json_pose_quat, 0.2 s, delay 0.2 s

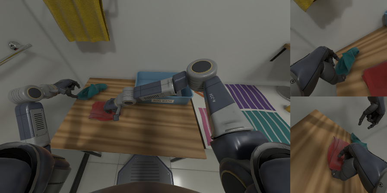R 397 203 67, 1 7 -100, 23 97 7, 30, tips 15 16 124, 15 78 126, 6 43 74, -10 40 66, -22 39 60. L 500 421 162, 26 -8 -96, -97 -5 -25, 31, tips 15 -15 124, 15 -79 125, 6 -43 74, -10 -41 65, -22 -39 59. Base. Head 0 52. Camera 108 2 617, 61 0 -79, 0 -100 0
{"right": {"position": [0.397, 0.203, 0.067], "rotation": [0.003, 0.117, 0.992, 0.035], "gripper": 0.030, "thumb": [0.015, 0.016, 0.124], "index": [0.015, 0.078, 0.126], "middle": [0.006, 0.043, 0.074], "ring": [-0.010, 0.040, 0.066], "little": [-0.022, 0.039, 0.060]}, "left": {"position": [0.500, 0.421, 0.162], "rotation": [0.062, -0.713, 0.688, -0.120], "gripper": 0.031, "thumb": [0.015, -0.015, 0.124], "index": [0.015, -0.079, 0.125], "middle": [0.006, -0.043, 0.074], "ring": [-0.010, -0.041, 0.065], "little": [-0.022, -0.039, 0.059]}, "base": [0.000, 0.000, 0.000], "head": [0.000, 0.908]}

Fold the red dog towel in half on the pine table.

{"right": {"position": [0.406, 0.209, 0.044], "rotation": [0.005, 0.093, 0.993, 0.066], "gripper": 0.025, "thumb": [0.015, 0.017, 0.124], "index": [0.015, 0.076, 0.126], "middle": [0.005, 0.043, 0.074], "ring": [-0.010, 0.041, 0.066], "little": [-0.021, 0.039, 0.059]}, "left": {"position": [0.501, 0.421, 0.162], "gripper": 0.032, "ring": [-0.010, -0.041, 0.066], "little": [-0.021, -0.039, 0.059]}}
